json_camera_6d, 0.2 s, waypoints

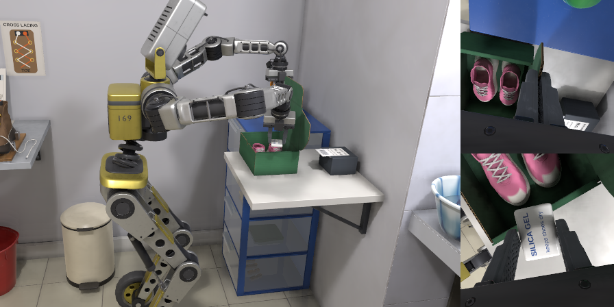R 174 -51 1686, -2 75 66, 100 8 -6, 41. L 208 -241 1951, -1 96 29, 98 -5 21, 2. Base. Camera 722, 5 -93 -37
{"right": {"position": [0.174, -0.051, 1.686], "rotation": [0.096, -0.660, 0.745, 0.995, 0.075, -0.062], "gripper": 0.041}, "left": {"position": [0.208, -0.241, 1.951], "rotation": [-0.215, -0.288, 0.933, 0.976, -0.051, 0.210], "gripper": 0.002}, "base": [0.000, 0.000, 0.000]}

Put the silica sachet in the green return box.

{"right": {"position": [0.171, -0.057, 1.702], "rotation": [-0.059, -0.667, 0.743, 0.996, 0.014, 0.092], "gripper": 0.036}, "left": {"position": [0.208, -0.241, 1.951], "rotation": [-0.216, -0.289, 0.933, 0.976, -0.049, 0.211], "gripper": 0.000}, "base": [0.000, 0.000, 0.000]}
